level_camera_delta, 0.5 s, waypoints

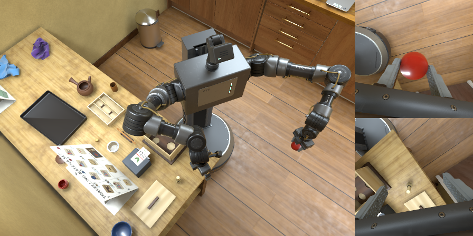R 55 1187 358, 8 100 5, 45 0 -89, 110. L 608 1389 540, 0 100 0, 36 0 -93, 53. Base. Camera 1453, -4 88 47, 100 5 0

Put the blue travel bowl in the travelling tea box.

R442525430499610493500 L500500500500500500496 B500500500
